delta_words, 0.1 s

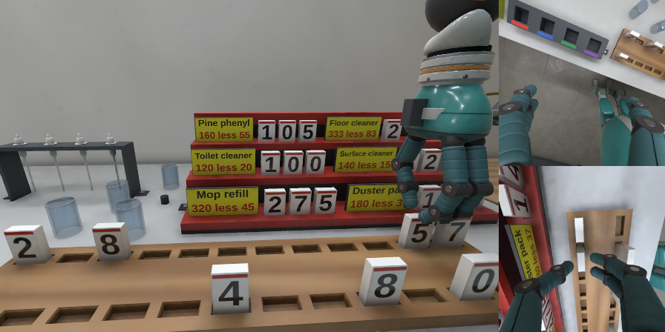R 227 138 262, 0 100 -4, 6 -4 -100, 24, tips 0 -21 145, 12 20 147, -12 20 146. L -390 -80 28, 0 100 0, 93 0 36, 126, tips 0 75 145, 12 -74 147, -12 -74 147. Base. Head -21 18. Camera 216, 0 31 95, 100 0 0

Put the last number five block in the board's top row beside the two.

R down 14 tipaway 0 close 9t500504500i500496500m500496500 L right 0 B500500500
